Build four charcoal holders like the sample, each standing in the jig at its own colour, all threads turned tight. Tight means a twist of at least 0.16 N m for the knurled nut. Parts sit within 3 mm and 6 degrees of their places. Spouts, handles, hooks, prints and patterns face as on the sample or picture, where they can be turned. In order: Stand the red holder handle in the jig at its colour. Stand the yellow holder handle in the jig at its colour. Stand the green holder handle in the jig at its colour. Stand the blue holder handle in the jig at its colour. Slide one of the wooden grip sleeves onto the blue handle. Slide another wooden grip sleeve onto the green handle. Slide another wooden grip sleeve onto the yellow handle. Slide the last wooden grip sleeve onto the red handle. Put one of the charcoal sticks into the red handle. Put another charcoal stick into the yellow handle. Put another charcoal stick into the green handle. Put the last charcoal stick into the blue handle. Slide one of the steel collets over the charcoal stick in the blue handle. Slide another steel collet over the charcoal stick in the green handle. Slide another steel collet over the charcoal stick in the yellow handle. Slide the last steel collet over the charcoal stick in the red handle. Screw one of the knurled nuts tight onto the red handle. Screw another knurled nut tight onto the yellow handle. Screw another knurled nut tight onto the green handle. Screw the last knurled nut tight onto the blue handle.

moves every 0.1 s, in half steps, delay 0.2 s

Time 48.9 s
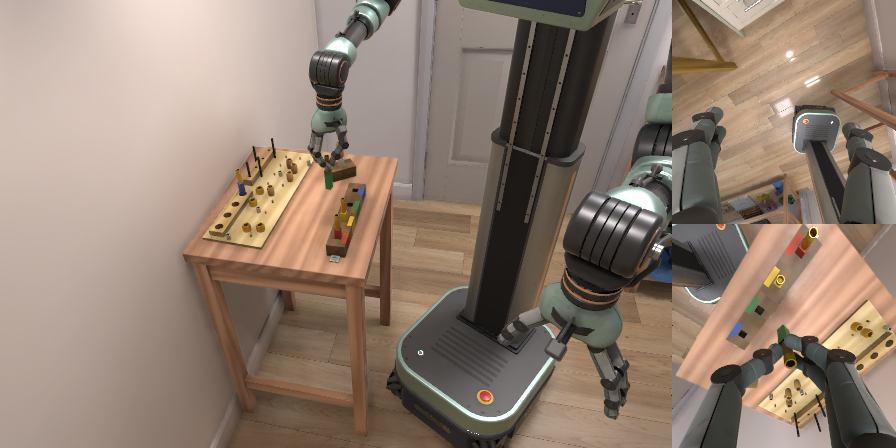C541 R485674507493600496413492452001t500491646i512508647m488510647e524596578 L564650341500600500427500568126t500575645i512426647m488426647e614609400

R524524499
R511524500500498500500
R504520501
R500512500
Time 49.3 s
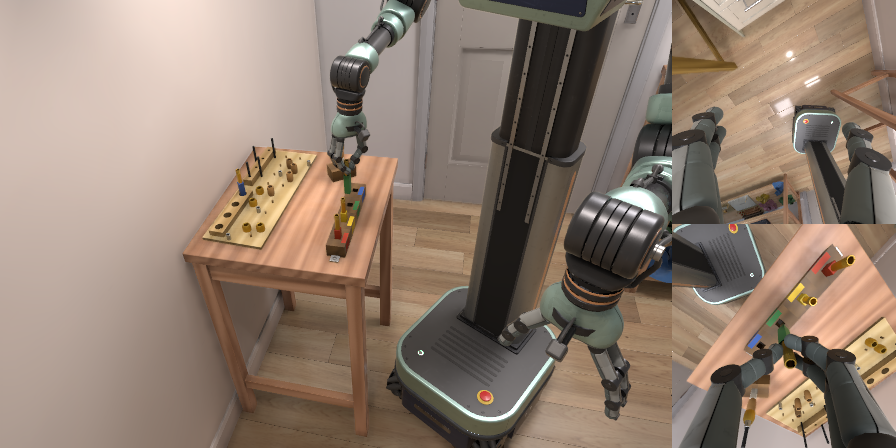C541 R495678506494600496415492448001t500491646i512508647m488510647e538600575 L564650341500600500427500568126t500575645i512426647m488426647e614609400

R499506501
hold
R501502501
R501500501
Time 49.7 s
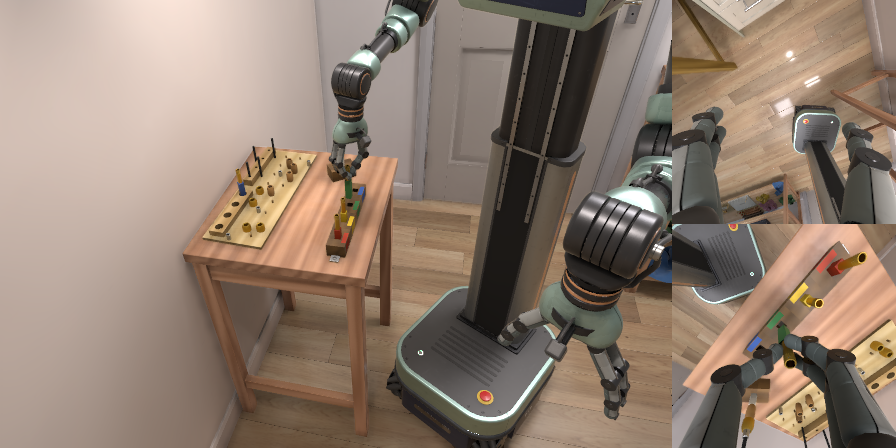C541 R495681506494600496415493448001t500491646i512508647m488510647e541602573 L563650341500600500427500568126t500575645i512426647m488426647e614609400

hold
hold
hold
hold
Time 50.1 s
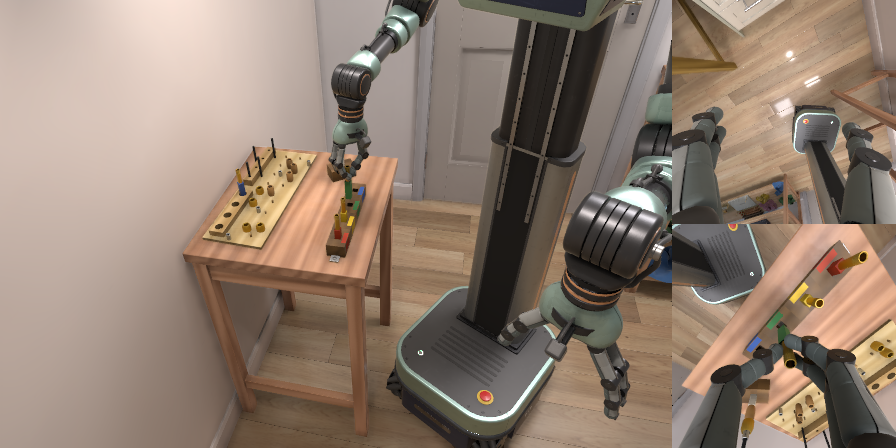C541 R495682506494600496415492448001t500491646i512508647m488510647e541602573 L563650341500600500427500568126t500575645i512426647m488426647e614609400

hold
R501500501
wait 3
R503512503500490500500
R503526503500480500500
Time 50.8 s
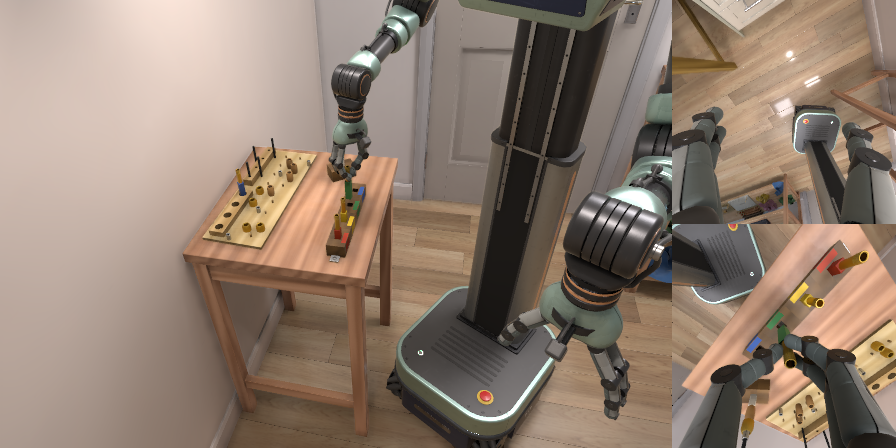C541 R495682506494600496415492448001t500491646i512508647m488510647e541602573 L564650341500600500427500568126t500575645i512426647m488426647e614609400

R503526503500484500500
R501520501
R501514501
R501510501
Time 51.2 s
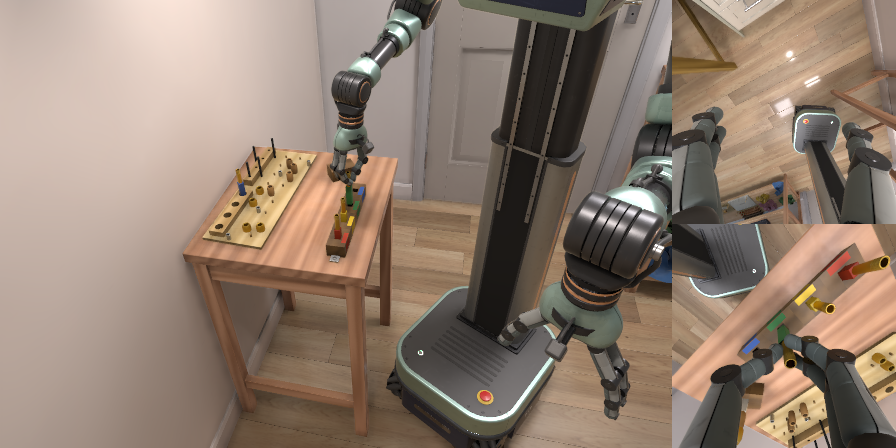C541 R495687507494600495421493439001t500491646i512508647m488510647e542603571 L564650341500600500427500568126t500575645i512426647m488426647e614609400

hold
R501500501
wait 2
R501512501
R501526501
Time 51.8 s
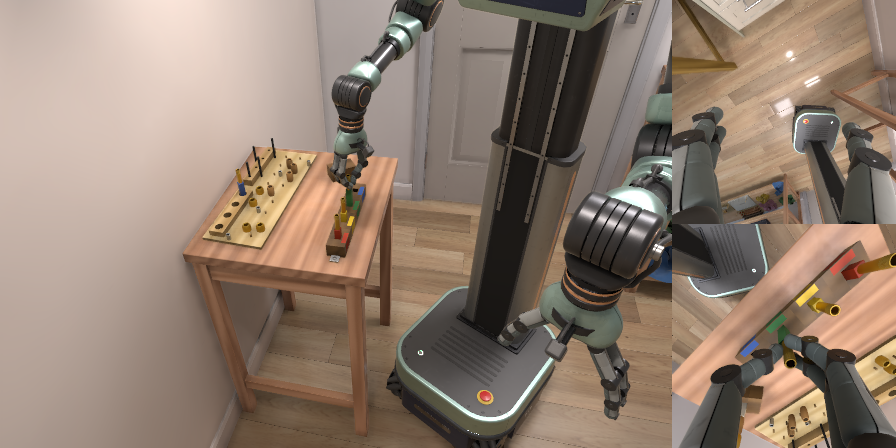C541 R495689507494600495421493440001t500491646i512508647m488510647e543604570 L564650341500600500427500568126t500575645i512426647m488426647e614609400

R503528500
R503520500
R501510501
hold
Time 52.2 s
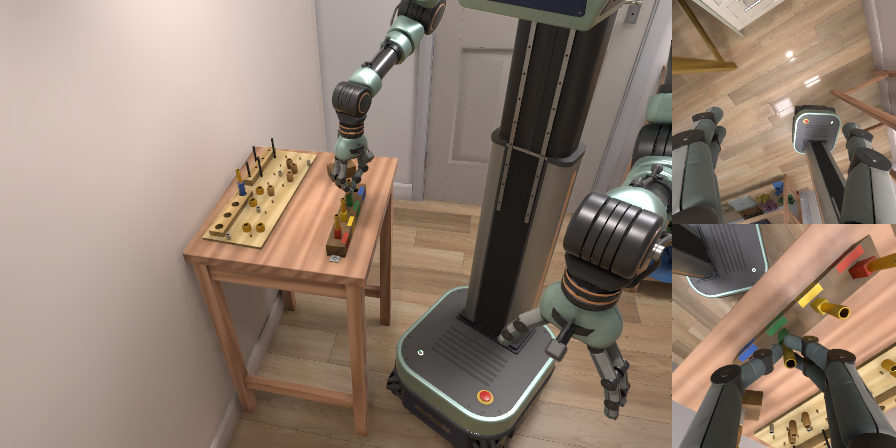C541 R495693506494600495421493440001t500491646i512508647m488510647e544606568 L563650341500600500427500568126t500575645i512426647m488426647e614609400

hold
hold
Rt500501500m500498500
R500498500t500499500i500499500m500499500
R497498500t500499500i500502500m500502500
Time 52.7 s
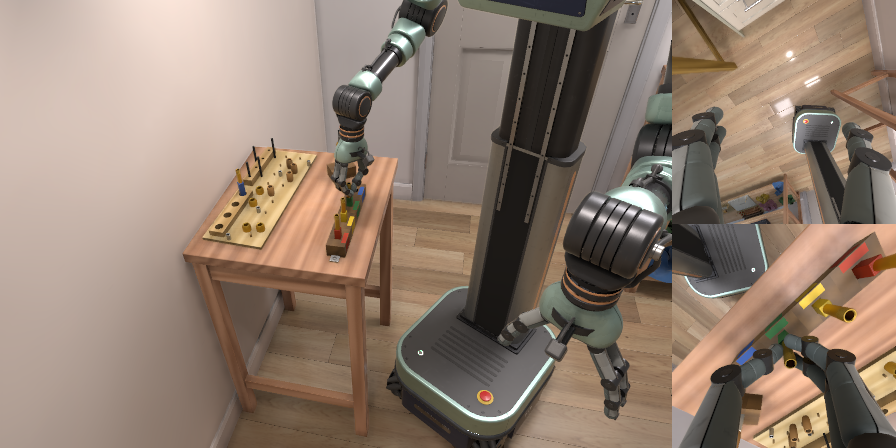C541 R495695506494600495421493440001t500491646i512508647m488510647e545606567 L563650341500600500427500568126t500575645i512426647m488426647e614609400

R496500499t500497500i500503500m500503500
Rt500496500i500505500m500505500
R499496499t500492500i500509500m500508500
R500486500t500492500m500506500
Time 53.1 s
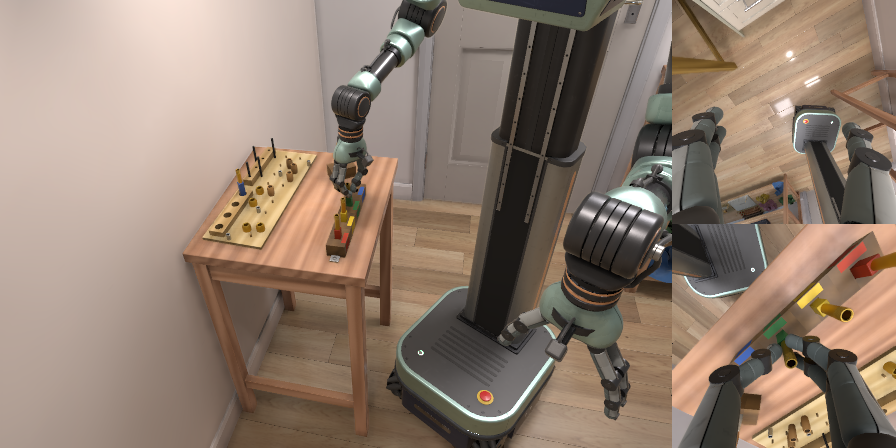C541 R495695506494600495421493440006t500489646i512510647m488512647e544607567 L564650341500600500427500568126t500575645i512426647m488426647e614609400

R500470500
R501446501
R499424501
R489408500500502500500m500500499
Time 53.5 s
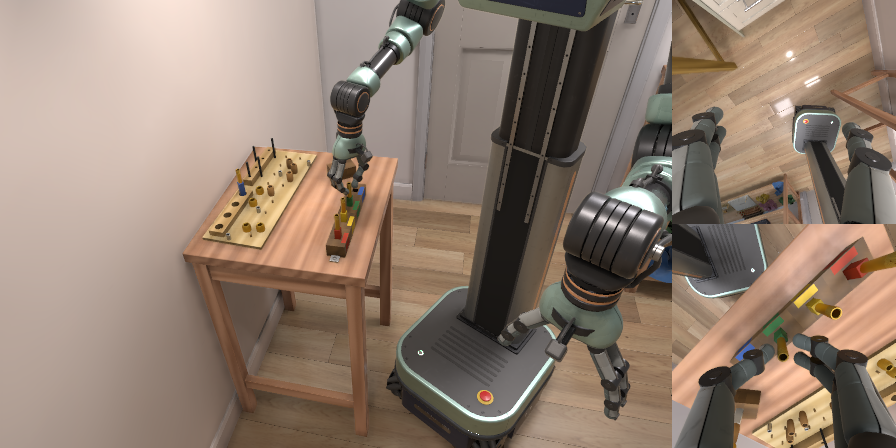C541 R494690506494600495421493440021t500480646i512518647m488519647e543606568 L564650341500600500427500568126t500575645i512426647m488426647e614609400

R475406497500506500500
R455412494501510499500
R436424492501512499500
R419442495500516500500
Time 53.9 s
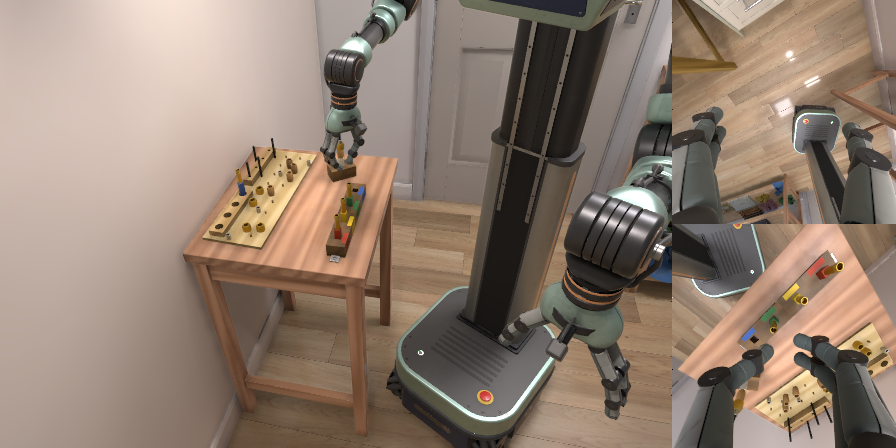C541 R490671505494600496419492442022t500480646i512518647m488518646e532599577 L564650341500600500427500568126t500575645i512426647m488426647e614609400

R408460498500518500500
R402478503500520500500
R401492510500520500500
R401504519499520501500
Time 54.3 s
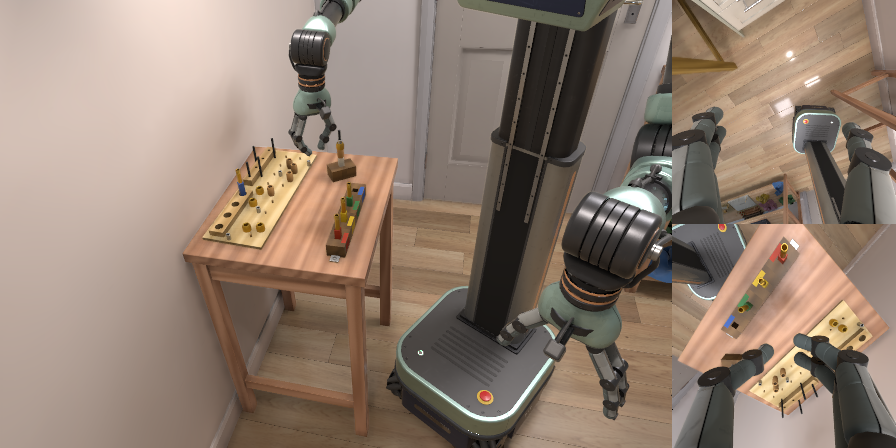C541 R472660504494600497412493452022t500480646i512518647m488519646e505586579 L563650341500600500427500568126t500575645i512426647m488426647e614609400

R404514525499520501500
R405522532499520501500
R411528537499520501500
R416536543501520501500
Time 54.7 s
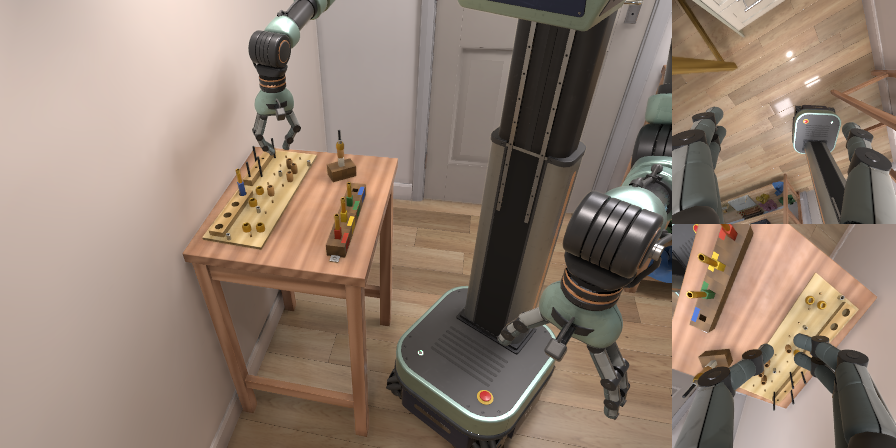C541 R450662508494600498406493466022t500480646i512518647m488519646e494582576 L563650341500600500427500568126t500575645i512426647m488426647e614609400

R423542545501518501500
R426548550500518503500
R433550552500516503500
R447552546500512503500
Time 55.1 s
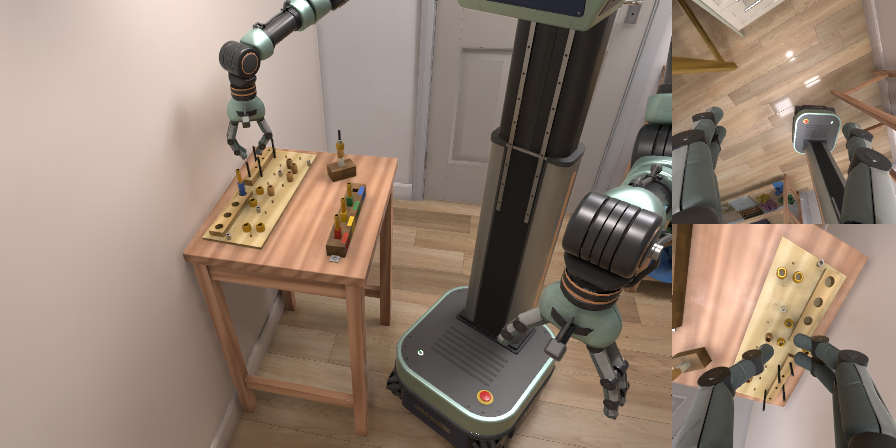C541 R431670518494600498402493481022t500480646i512518647m488519646e493587569 L563650341500600500427500568126t500575645i512426647m488426647e614609400

R464548532501510501500
R483536520501506501500
R494524508
R500510503
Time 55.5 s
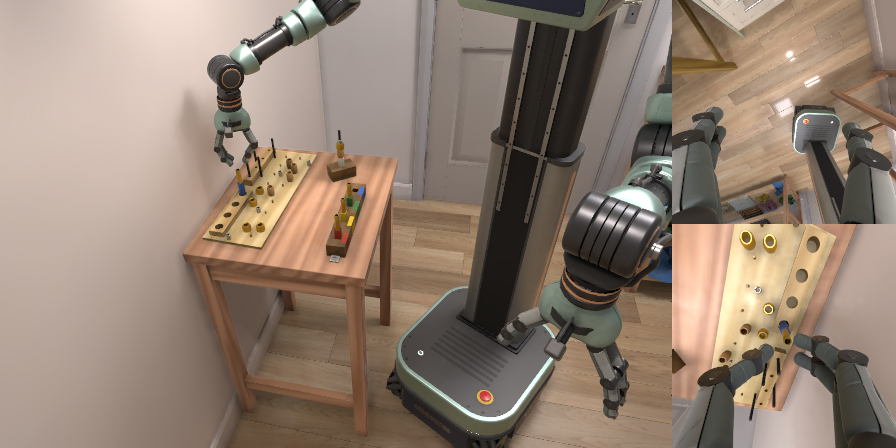C541 R420682526494600499401493490022t500480646i512518647m488519646e491594561 L563650341500600500427500568126t500575645i512426647m488426647e614609400

hold
hold
hold
R501498501
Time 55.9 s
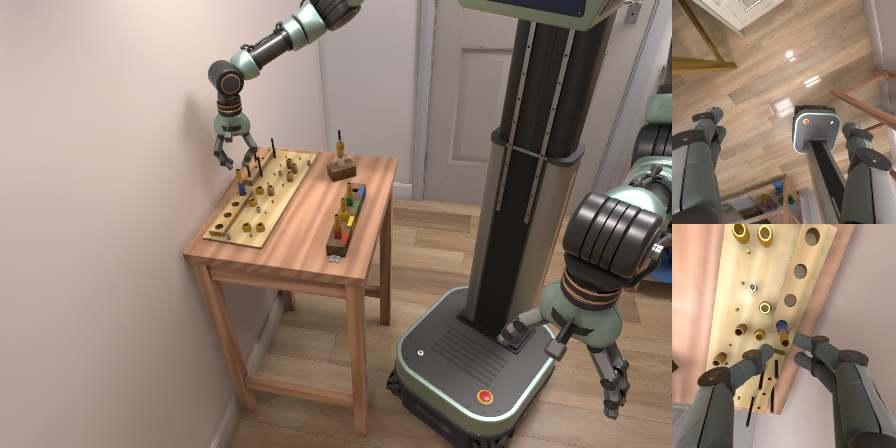C541 R420684527493600499401493490022t500480646i512518647m488519646e491596558 L563650341500600500427500568126t500575645i512426647m488426647e614609400

R501506501t500503499i500499500
R501520499i500498500m500499500
R501532499t500502499i500499500m500500501
R501536499t500502500i500499500m500499500
R503534500i500498500m500497500
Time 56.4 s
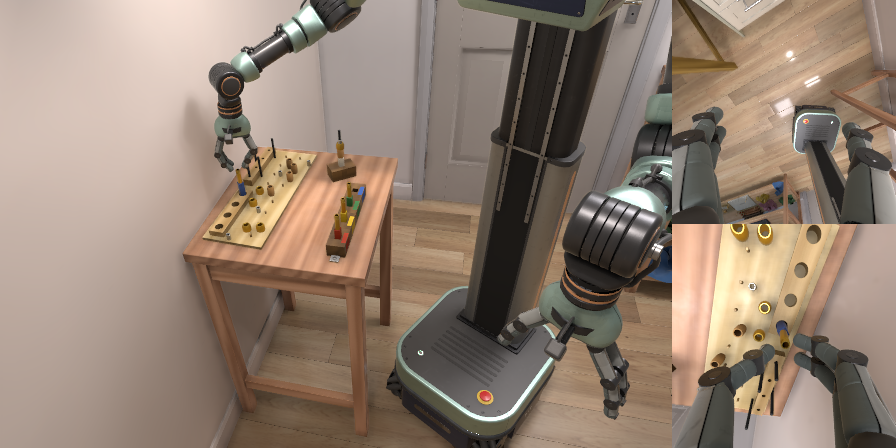C541 R420686527493600499401493490019t500482645i512518647m488518646e492597556 L563650341500600500427500568126t500575645i512426647m488426647e614609400

R503526500t500501500m500498500
R501514501m500498500
hold
hold
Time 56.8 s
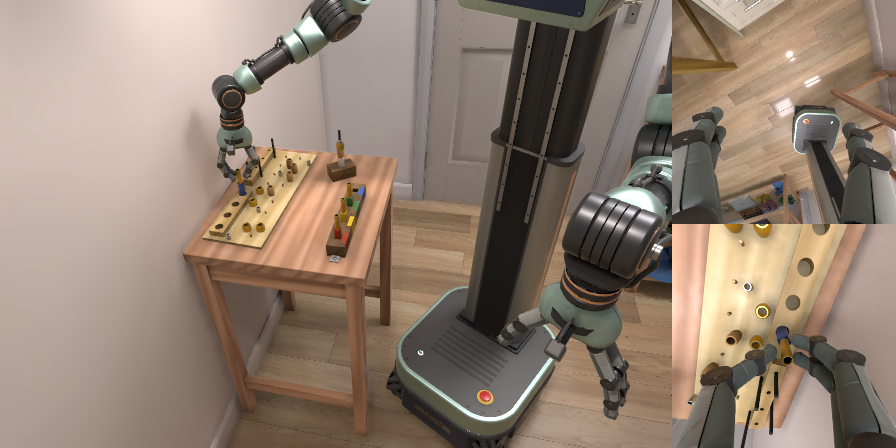C541 R420694527493600499401493490016t500483645i512516647m488517647e492600550 L563650341500600500427500568126t500575645i512426647m488426647e614609400

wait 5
Rt500504500i500495500m500495500
hold
Rt500504500i500495500m500495500
R503496500t500504500i500495500m500495500
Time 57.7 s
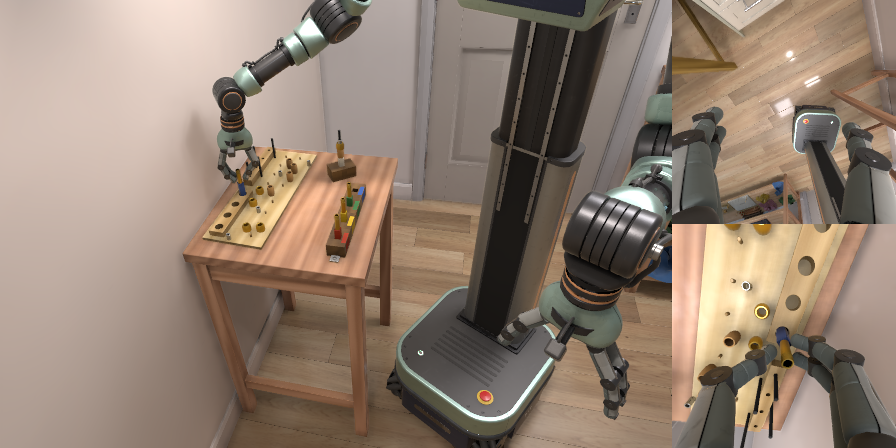C541 R420695527493600499401493490013t500484645i512514647m488515647e492600550 L563650341500600500427500568126t500575645i512426647m488426647e614609400

Rt500504500i500495500m500495500
Rt500504501i500495500m500495500
Rt500501499i500498499m500499499
Rt500501499
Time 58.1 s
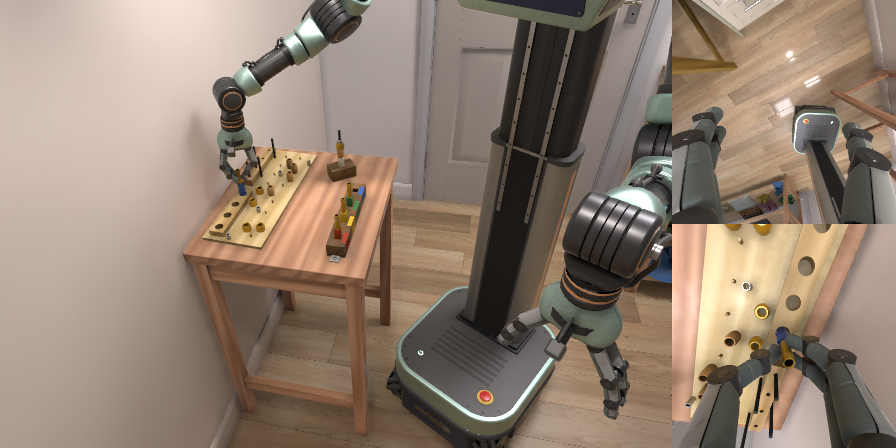C541 R420695527493600499401493490003t500489645i512509647m488509647e492600550 L563650341500600500427500568126t500575645i512426647m488426647e614609400

R501490501
R501476501t500503499i500497499m500499500
R501456501
R504440501
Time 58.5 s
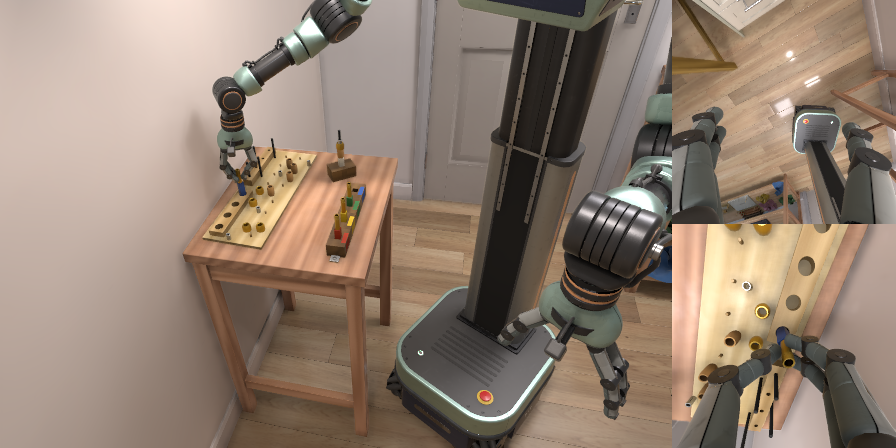C541 R420694527493600499401493490002t500489645i512509647m488508646e492600550 L563650341500600500427500568126t500575645i512426647m488426647e614609400

R520438500500496500500
R551452498500486500500
R581468497500476500500
R600476497499472499500
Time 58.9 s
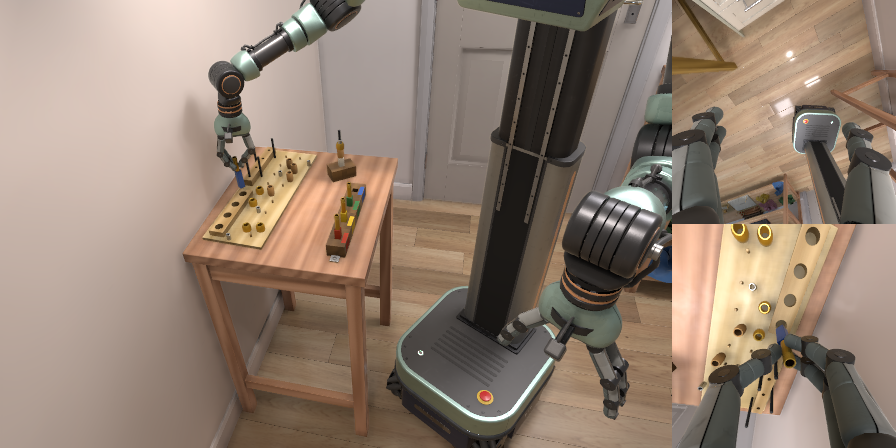C541 R421683527492600499401492489001t500490645i512509647m488508647e492595560 L563650341500600500427500568126t500575645i512426647m488426647e614609400

R612480497499468499500
R613484495499468499500
R613486493499468499500
R613486493500468497500
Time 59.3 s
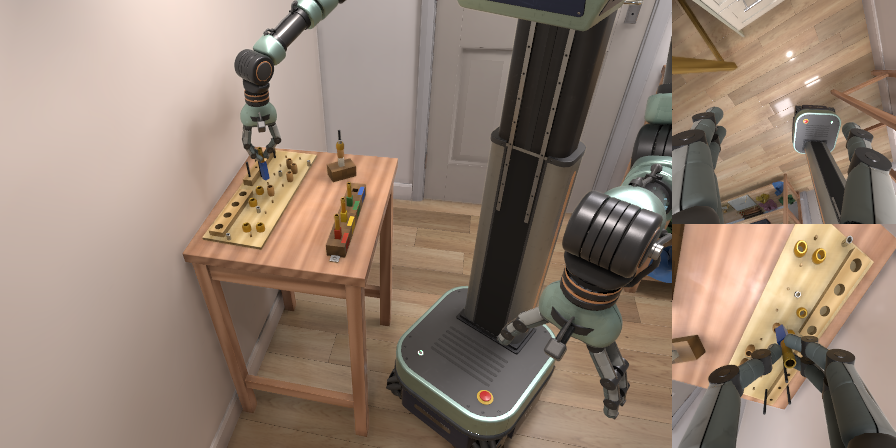C541 R441678526492600498405492469001t500490645i512509647m488508647e496583576 L563650341500600500427500568126t500575645i512426647m488426647e614609400

R615488494501466499500
R613490495500468500500
R612492497499468499500
R606496497499470499500
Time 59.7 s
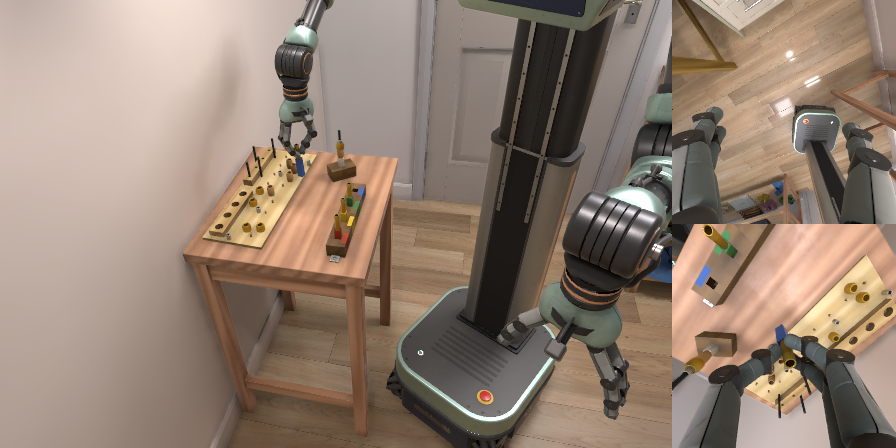C541 R465675524494600497416493446001t500490645i512508647m488508647e498571585 L563650341500600500427500568126t500575645i512426647m488426647e614609400

R596500495500472500500
R583502497500476500500
R564508496499482499500
R542518498499488499500
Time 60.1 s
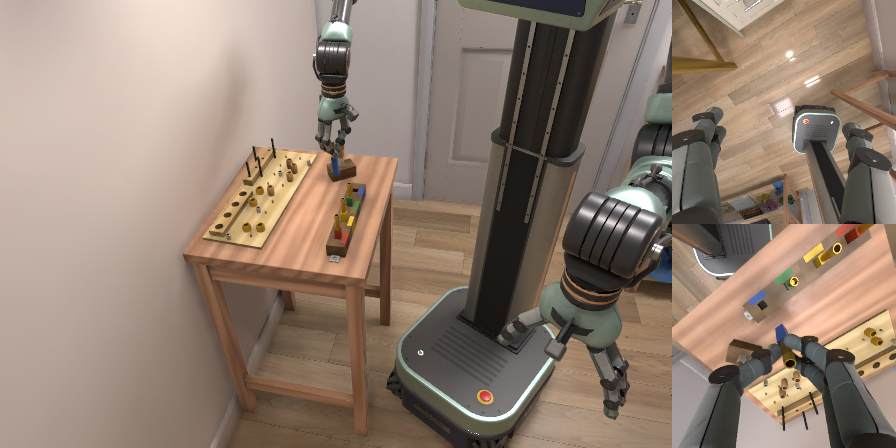C541 R488675523495600495430493429001t500490645i512508647m488508647e509572590 L563650341500600500427500568126t500575645i512426647m488426647e614609400

R524522499500492500500
R510524502
R501520501
R501514501
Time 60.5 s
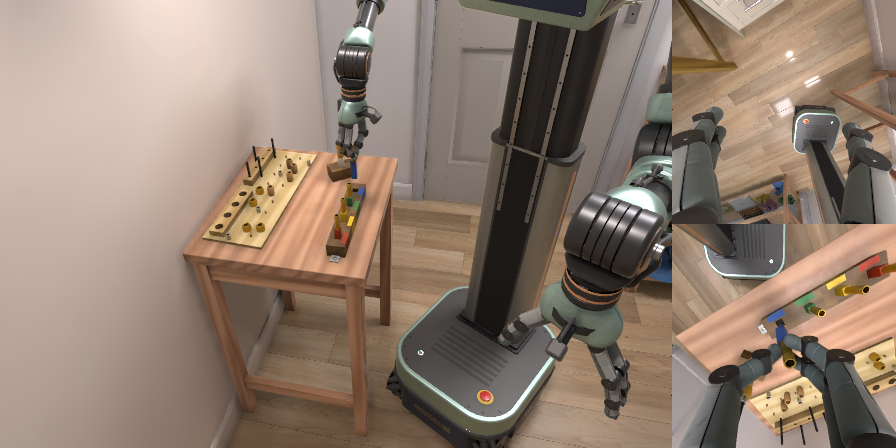C541 R498678522496600494438492422001t500490645i512508647m488508647e525580590 L564650341500600500427500568126t500575645i512426647m488426647e614609400

R501506501
R503502503
R501500501
hold
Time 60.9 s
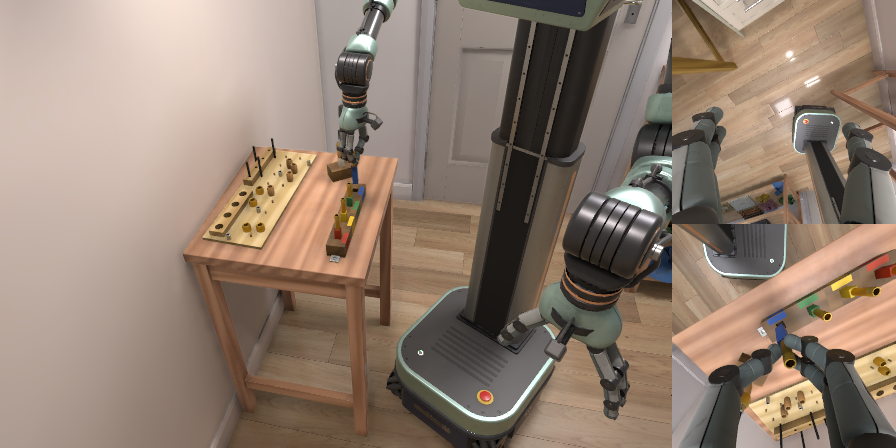C541 R498682522496600494438493422001t500490645i512508647m488508647e529584589 L563650341500600500427500568126t500575645i512426647m488426647e614609400

hold
hold
hold
R504514501499516504500
R504528501497528508500
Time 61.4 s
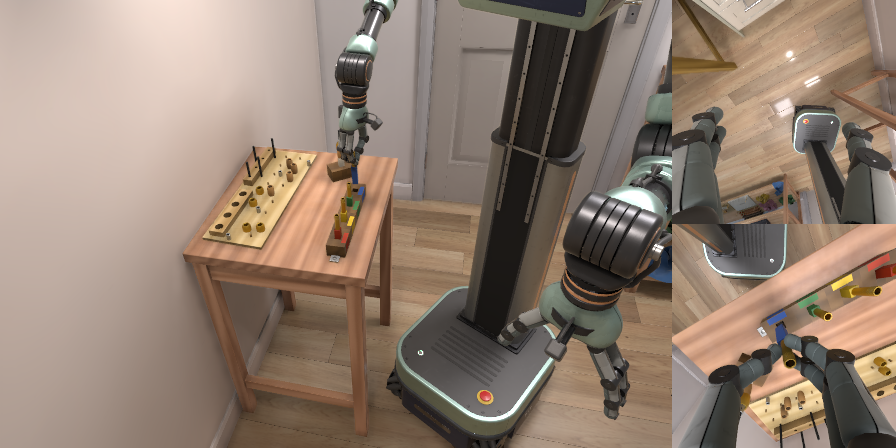C541 R498682522496600494438493422001t500490645i512508647m488508647e529584589 L563650341500600500427500568126t500575645i512426647m488426647e614609400

R504528501497520506500
R503520500
R503514500
R501510501
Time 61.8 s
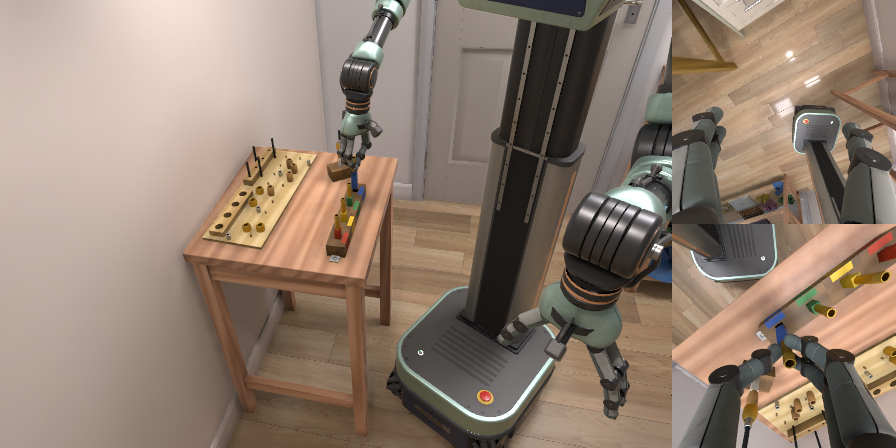C541 R499687523491599493429489431001t500490645i512508647m488508647e536588587 L564650341500600500427500568126t500575645i512426647m488426647e614609400

R501506501
hold
R501498501
hold
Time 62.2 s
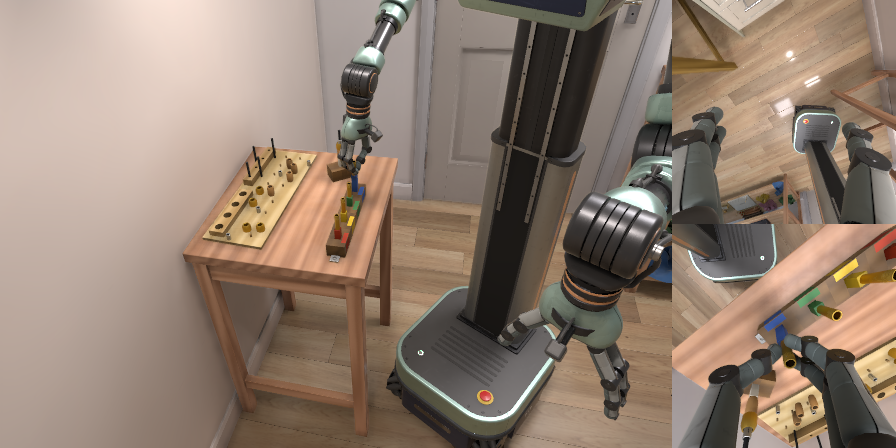C541 R499689522491599493429489431001t500490645i512508647m488508647e538590585 L563650341500600500427500568126t500575645i512426647m488426647e614609400

R501500501
R501512501
R501524501
R500526500
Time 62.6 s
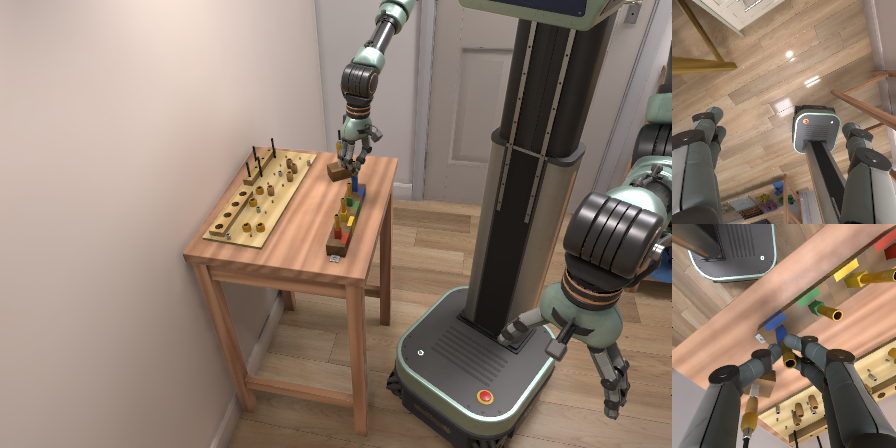C541 R499689523491599493429489431001t500490645i512508647m488508647e538590585 L564650341500600500427500568126t500575645i512426647m488426647e614609400

R503522500
hold
R501502501
hold
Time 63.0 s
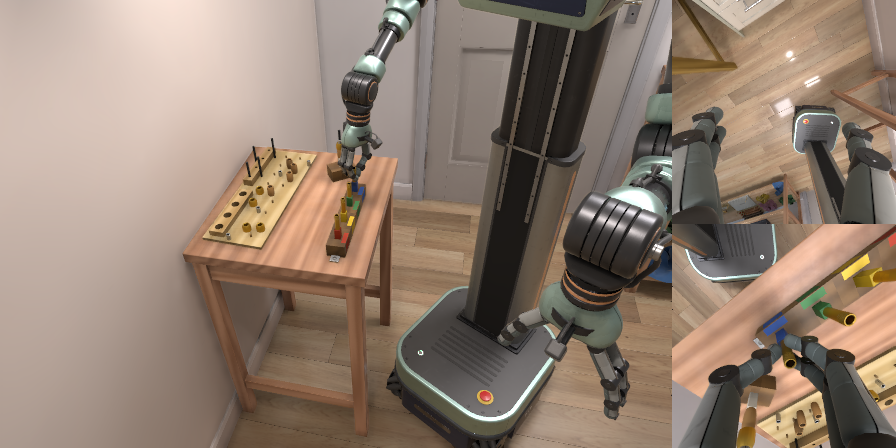C541 R499695522492599493429489431001t500490645i512508647m488508647e541594582 L563650341500600500427500568126t500575645i512426647m488426647e614609400

hold
hold
hold
hold
hold
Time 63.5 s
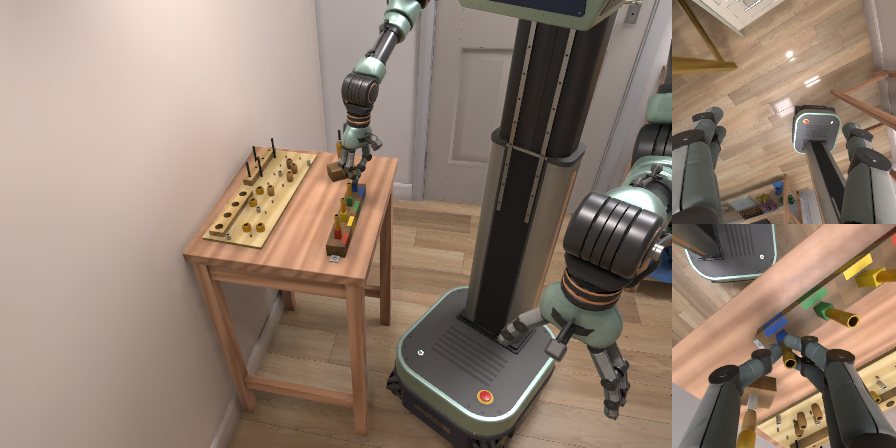C541 R499695522491599493429489431001t500490645i512508647m488508647e542594581 L564650341500600500427500568126t500575645i512426647m488426647e614609400

hold
R500500500t500501500i500499500
R499500499t500499500i500499500m500499500
R499500499t500498500i500502500m500502500
R499500499t500497500i500503500m500504500
R499500499t500496500i500505500m500505500
R499496499t500493500i500509500m500509500
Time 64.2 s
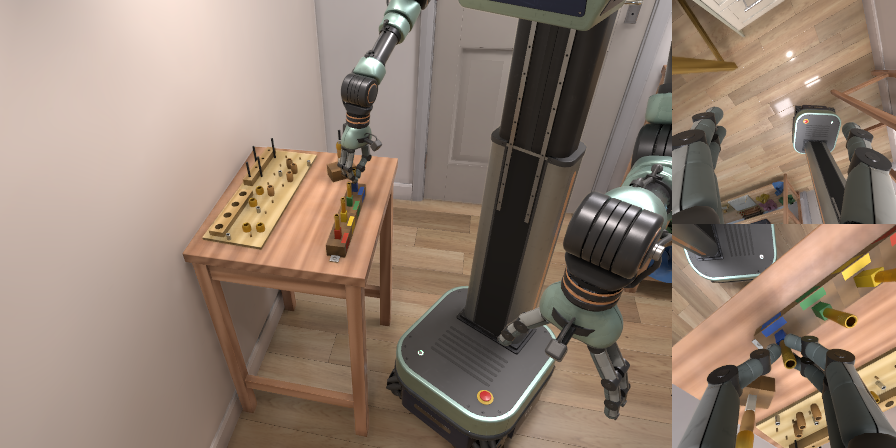C541 R498695522491599493429489431003t500488646i512509647m488507647e541594581 L564650341500600500427500568126t500575645i512426647m488426647e614609400

R500486500t500492500i500509500m500509500
R501474501t500495500
R501458501m500504500
R496448501500502500500
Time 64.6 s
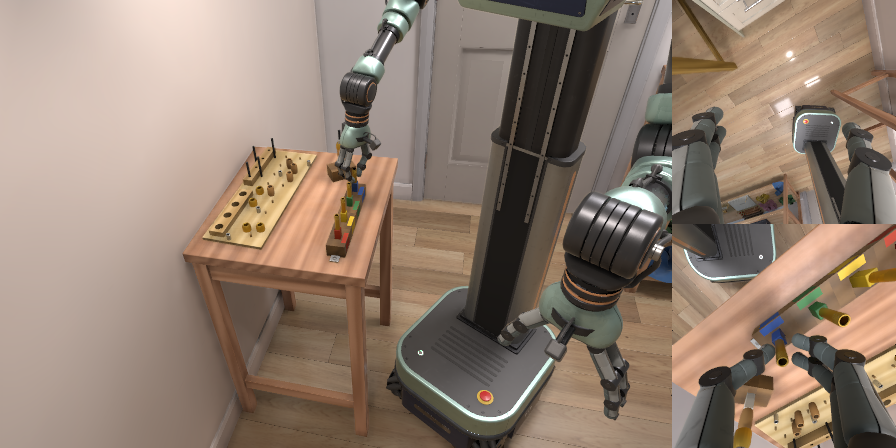C541 R498694522491599493429489431020t500480646i512518647m488517646e541594581 L563650341500600500427500568126t500575645i512426647m488426647e614609400

R473458507500504500500
R446476514501508499500
R422492523500510497500
R409500530500512497500
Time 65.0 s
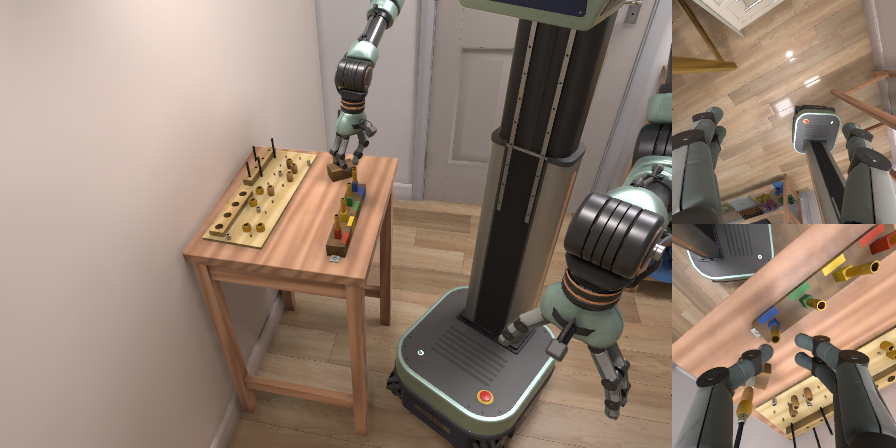C541 R494685523491599494427489432023t500479646i512520647m488520647e532587587 L564650341500600500427500568126t500575645i512426647m488426647e614609400

R408504540500514497500
R413506549500514497500
R422510557501514499500
R427514566501514499500
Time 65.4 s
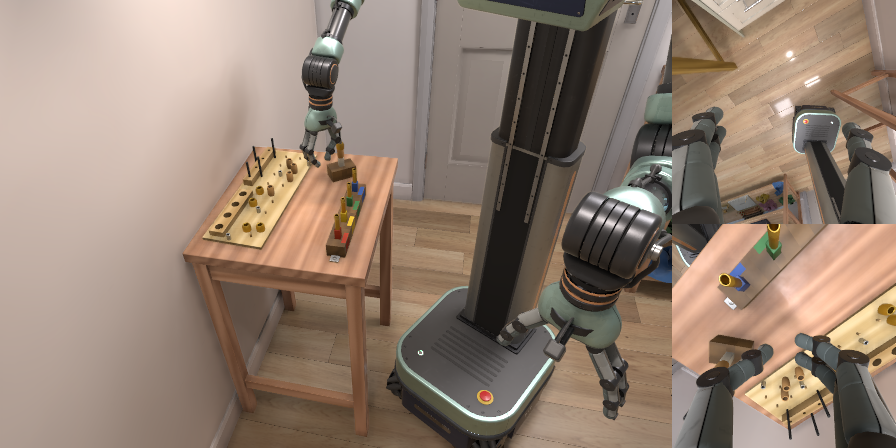C541 R474685530493600495421492439023t500479646i512520647m488520647e511578587 L563650341500600500427500568126t500575645i512426647m488426647e614609400

R438518572501514499500
R443522579503514497500
R451528582503514497500
R460534579501512499500
